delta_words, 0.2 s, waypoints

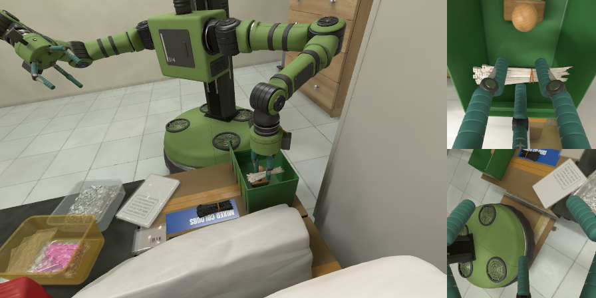R -464 179 607, 71 63 -31, -44 4 -90, 102. L 79 447 445, 0 100 1, 74 0 68, 36. Camera 834, -6 62 78, 99 10 0

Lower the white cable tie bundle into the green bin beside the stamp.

R right 0 L down 60 tipaway 0 close 36
